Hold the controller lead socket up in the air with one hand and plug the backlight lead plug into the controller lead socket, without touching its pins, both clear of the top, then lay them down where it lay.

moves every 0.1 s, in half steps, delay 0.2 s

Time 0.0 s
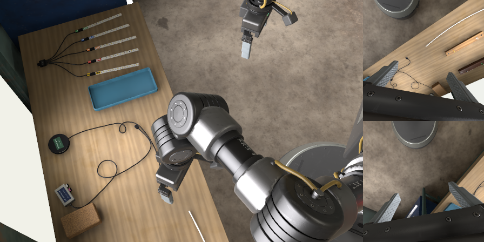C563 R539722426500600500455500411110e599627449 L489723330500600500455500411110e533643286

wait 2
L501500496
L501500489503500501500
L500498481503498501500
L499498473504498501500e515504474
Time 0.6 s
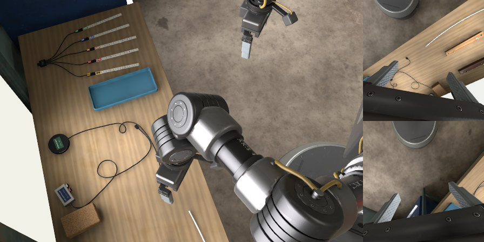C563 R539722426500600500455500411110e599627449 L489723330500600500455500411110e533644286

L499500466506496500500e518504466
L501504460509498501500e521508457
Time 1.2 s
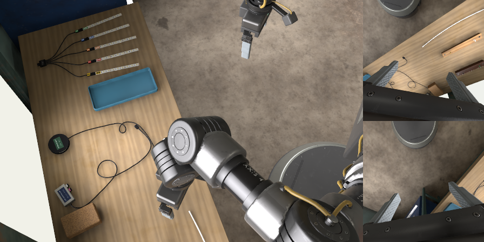C563 R539722426500600500455500411110e599627449 L489724320499600507457506410110e539647274

L513524451517500501500e531538435
L513532458519502500500e533548434
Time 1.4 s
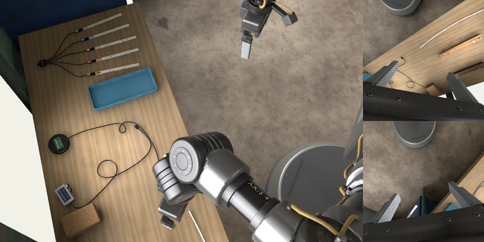C563 R539722426500600500455500411110e599627449 L490725314498599512458510410110e543650267

L514536466522506503500e533556434
L511540477523510505500e532562437
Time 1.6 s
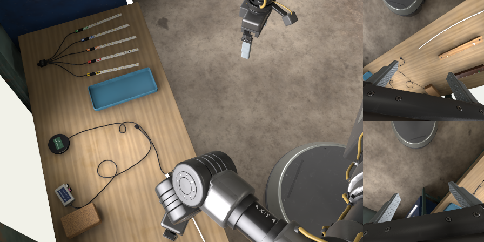C563 R539722426500600500455500411110e599627449 L491727311498599517457514411110e544652264

L508540491527516510500e530570437
L501538508528522516500e525576443
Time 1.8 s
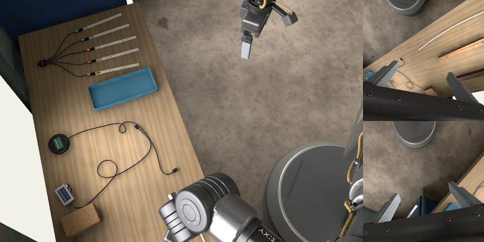C563 R539722426500600500455500411110e599627449 L492732307497597526455522413110e549660254

L492532526531530523500e520578451
L481522544530538534500e512582460
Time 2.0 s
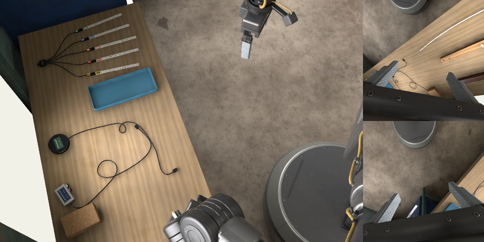C563 R539722426500600500455500411110e599627449 L493736306496594535449528419110e551668249

L470506563532542546500e505584471
L461486578532546557500e499584477
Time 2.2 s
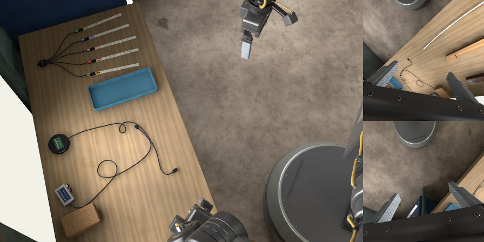C563 R539722426500600500455500411110e599627449 L492738308493590543441531425110e552672246

L456468590530548566500e492582484
L454448602531548574500e483584493
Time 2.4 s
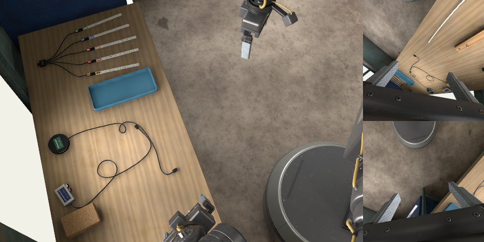C563 R539722426500600500455500411110e599627449 L490739313487583554427529438110e553680243

L453430611532546582500e475580502
L459412617531542587500e466570513
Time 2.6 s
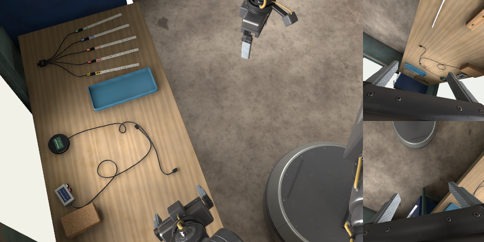C563 R539722426500600500455500411110e599627449 L485737322480574565413518454110e552688241

L468402620527536588500e461564522
L479398619525532582500e451558529
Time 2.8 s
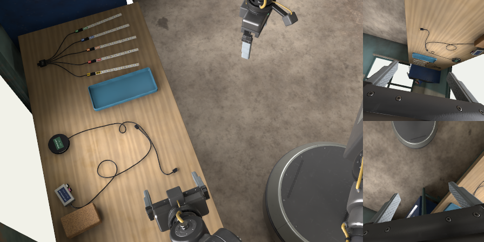C563 R539722426500600500455500411110e599627449 L480728335472556578404490473110e548700242

L489408620522528573500e440548541
L496434620515524558500e430538555
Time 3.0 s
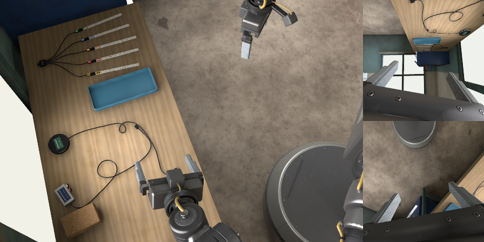C563 R539722426500600500455500411110e599627449 L478721344469544584406471480110e546703244

L501474624507520540500e422534568
L504518627494518519500e414522584
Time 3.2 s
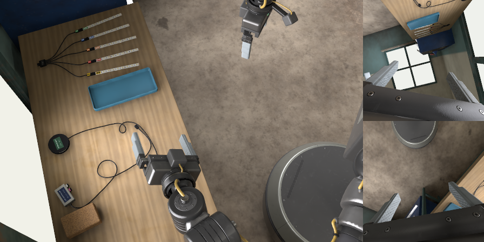C563 R539722426500600500455500411110e599627449 L476712355468529590415449486110e540708248

L514564630478518499500e410506597
L523598627463516489500e410490610
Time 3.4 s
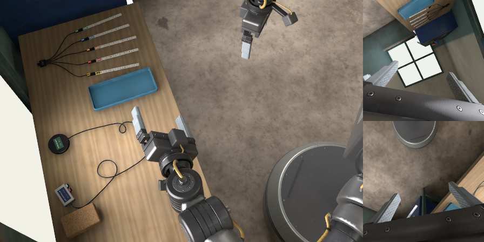C563 R539722426500600500455500411110e599627449 L476708368471522593423437491110e532711254

L532618614449516485500e415474619
L538622595440514491500e422454625
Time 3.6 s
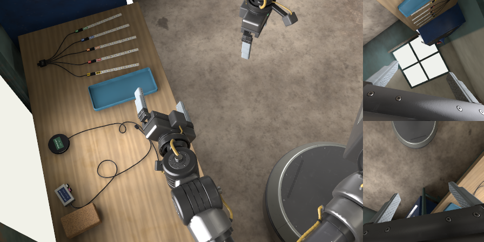C563 R539722426500600500455500411110e599627449 L477713380477527594423436499110e523713263

L537612568435512496500e437436620
L537600540432512506500e452420615
